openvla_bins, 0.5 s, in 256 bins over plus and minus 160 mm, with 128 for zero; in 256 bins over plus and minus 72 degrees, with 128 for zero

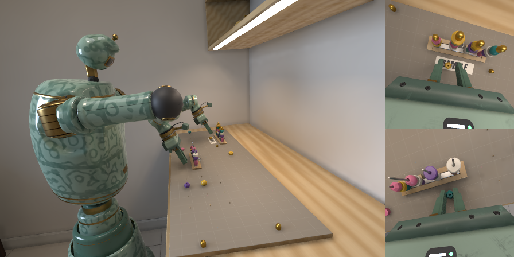R -37 137 884, 48 85 23, 3 25 -97, 17. L 103 15 1210, 55 80 26, 10 24 -97, 30. Base. Camera 391, -8 -96 -25

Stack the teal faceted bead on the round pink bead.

143 59 142 128 123 127 26 128 128 128 128 128 128 70 128 128 128
